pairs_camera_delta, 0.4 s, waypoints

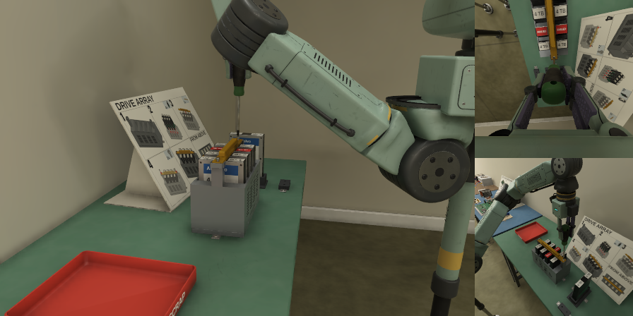R 5 -213 949, -1 95 32, -95 -10 28, 31. Base. Camera 385, 1 -96 -27

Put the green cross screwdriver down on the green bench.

position x=-20 y=+5 z=-19 rotation rx=-0.9 ry=+23.6 rz=+7.6 grip=-29
